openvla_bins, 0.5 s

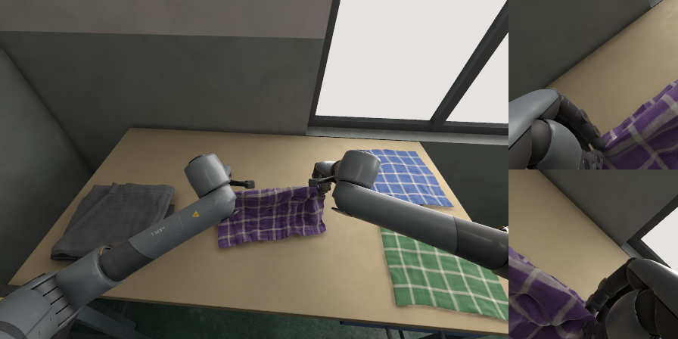R 196 61 686, 1 70 72, -5 -71 70, 0, tips 15 44 120, 25 59 124, 6 61 124, -13 56 121. L -85 69 674, 0 70 72, 5 72 -69, 0, tips 17 -44 121, 24 -58 124, 6 -56 123, -13 -53 121. Base. Head 5 45. Camera 1391, 0 -70 -72

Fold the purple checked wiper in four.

128 102 102 128 128 128 0 128 128 128 128 128 128 128 128 128 128 128 128 128 102 102 128 128 128 0 128 128 128 128 128 128 128 128 128 128 128 128 128 128 128 128 128
